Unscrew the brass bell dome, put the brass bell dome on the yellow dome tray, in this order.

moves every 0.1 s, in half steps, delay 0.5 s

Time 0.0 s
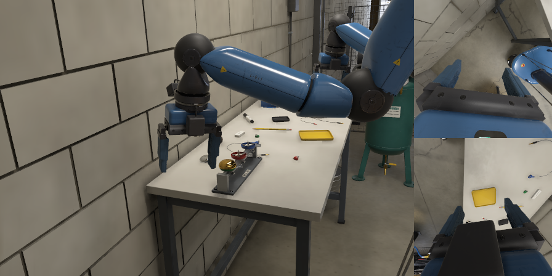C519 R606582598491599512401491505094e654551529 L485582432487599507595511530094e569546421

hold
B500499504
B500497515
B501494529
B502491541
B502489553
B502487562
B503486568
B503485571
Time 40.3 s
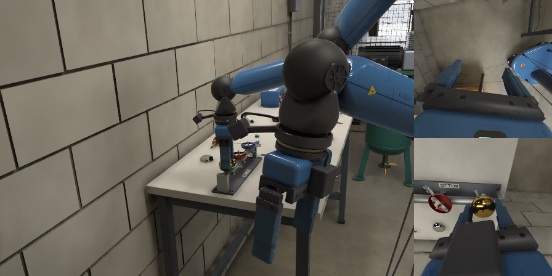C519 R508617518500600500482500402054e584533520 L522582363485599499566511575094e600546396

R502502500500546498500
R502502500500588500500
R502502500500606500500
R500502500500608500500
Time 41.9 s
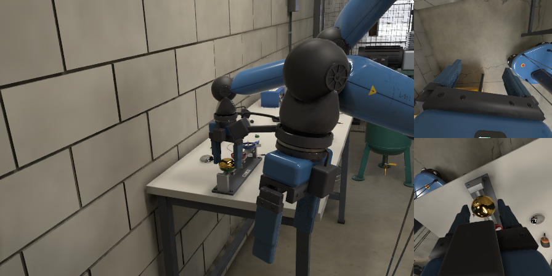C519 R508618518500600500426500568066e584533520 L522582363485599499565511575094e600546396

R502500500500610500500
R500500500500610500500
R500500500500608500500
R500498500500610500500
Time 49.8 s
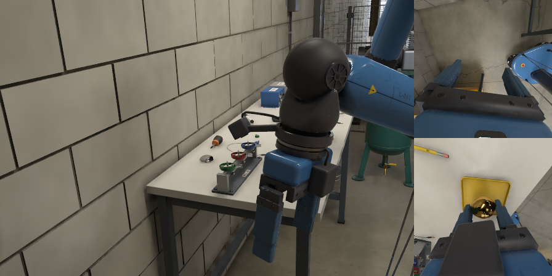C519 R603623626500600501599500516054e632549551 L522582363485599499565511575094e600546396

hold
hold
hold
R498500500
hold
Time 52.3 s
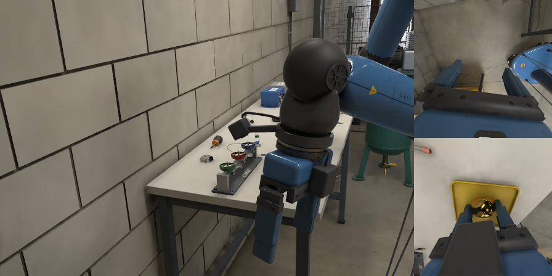C519 R604635625500600500599500517054e630547556 L522582363485599499565511575094e600546396

R500496500
R500476500
R500452498502500500510
R502430494508500502500
R504416488516500506528
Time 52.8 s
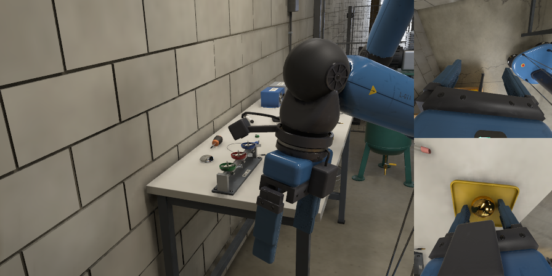C519 R604635625500600500599500517066e630547556 L522582363485599499565511575094e600546396

R509414474524500509500
R515420460526500511500
R520430447526500511500
R522444441526500509500
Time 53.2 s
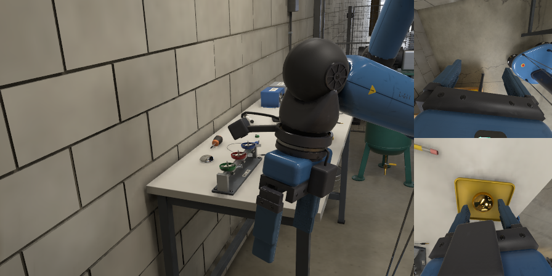C519 R604628625500600502599500517066e631548553 L522582363485599499565511575094e600546396

R520462447522500507500
R515478460518500507500
R509490480
hold
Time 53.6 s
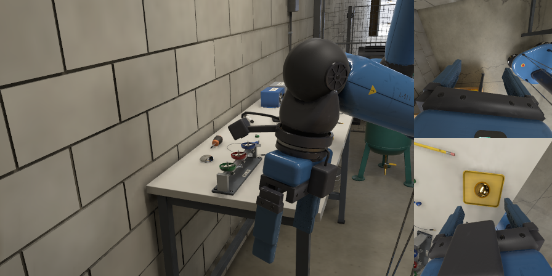C519 R606610619493598519598504517094e638554536 L522582363485599499565511575094e600546396

hold
hold
hold
R500498498
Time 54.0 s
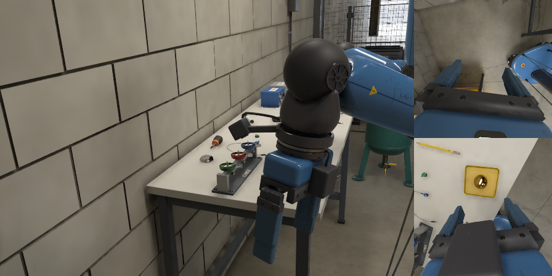C519 R610602608488594533598507518094e645555515 L522582362485599499565511575094e600546396

hold
hold
hold
hold
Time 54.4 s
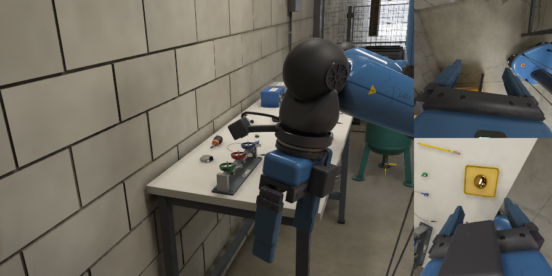C519 R610602608488594533598507518094e646555514 L522582363485599499566511575094e600546396

hold
hold
hold
hold
hold
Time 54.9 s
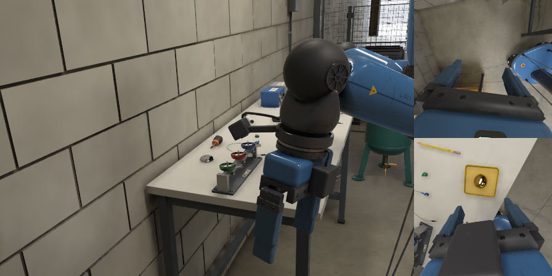C519 R610602608488594533598507518094e646555514 L522582363485599499565511575094e600546396

hold
hold
hold
hold
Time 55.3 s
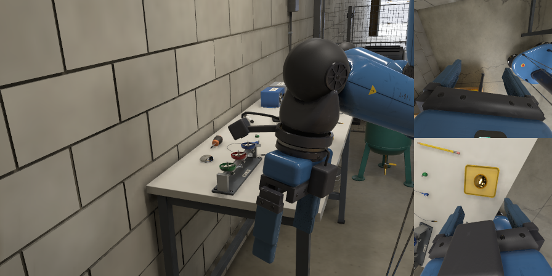C519 R610602608488594533598507518094e646555514 L522582363485599499565511575094e600546396

hold
hold
hold
hold
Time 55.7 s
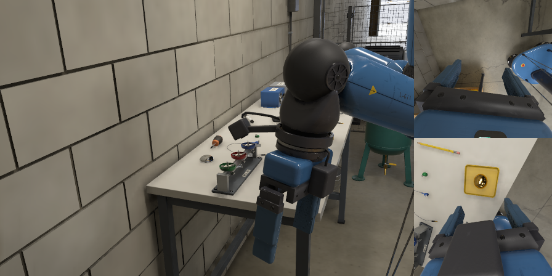C519 R610602608488594533598507518094e646555514 L522582363485599499565511575094e600546396

done
